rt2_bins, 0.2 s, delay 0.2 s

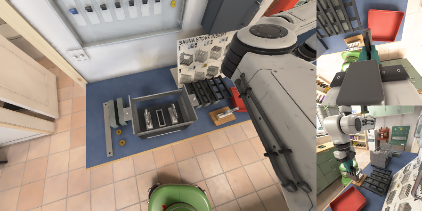R 824 -302 264, -1 1 -100, 27 -96 -1, 13. Camera 502 196 650, 41 1 -91, 3 -100 0

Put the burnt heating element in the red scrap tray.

0 133 111 97 128 128 128 239
